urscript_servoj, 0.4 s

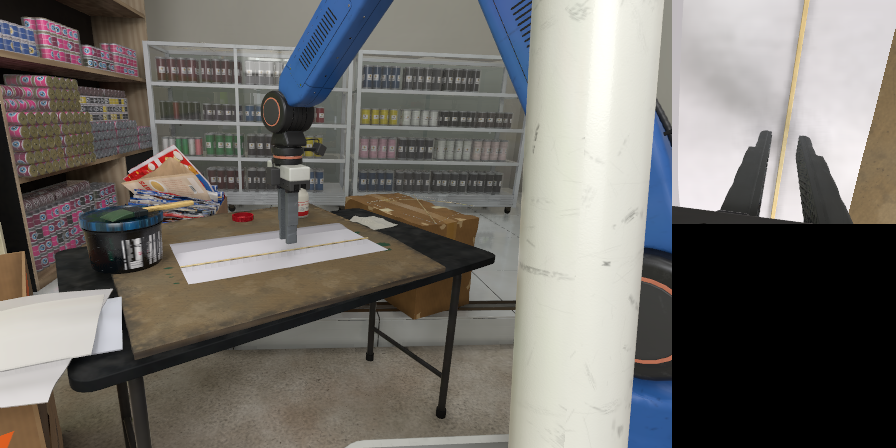R joints -41 23 112 0 45 106, 756 359 49, 0 0 -100, -90 -43 0, 26. Camera -115 324 327, 96 -8 -27, -8 -100 3
servoj([-0.7237, 0.4085, 1.9477, -0.0016, 0.7790, 1.8537])
rq_move(203)

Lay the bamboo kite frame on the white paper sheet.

servoj([-0.5937, 0.3861, 1.8848, -0.0011, 0.8623, 1.6334])
